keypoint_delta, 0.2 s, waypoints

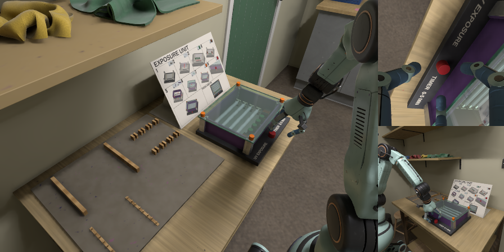R 363 606 692, -24 95 18, -76 -30 58, 69, tips 0 -43 147, 37 21 147, -36 21 147. Base. Camera 690, 1 66 75, 100 -2 0

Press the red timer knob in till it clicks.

R501467497523499482513513490t500500500i501500500m499500500 B500500500
